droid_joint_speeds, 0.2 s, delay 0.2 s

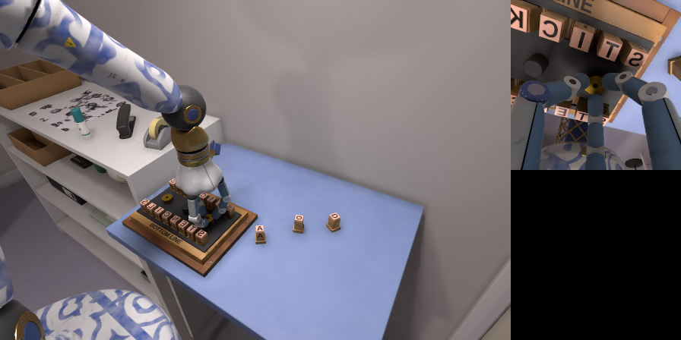R joints -61 33 -54 122 39 44 81, 424 102 60, 0 0 -100, -18 -98 0, 17, tips 0 -17 147, 14 8 147, -15 8 146. Torso joints 513. Base. Camera 131 -263 510, 64 49 -60, 57 -82 -6

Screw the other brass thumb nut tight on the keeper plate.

[-0.28, 0.33, -0.43, -0.02, 0.36, 0.29, 1.92, 0.87, 0.000, 0.000, 0.000, 0.000, 0.000, 0.000, 0.000, 0.000, 0.000, 0.000, 0.000, 0.000, 0.00]
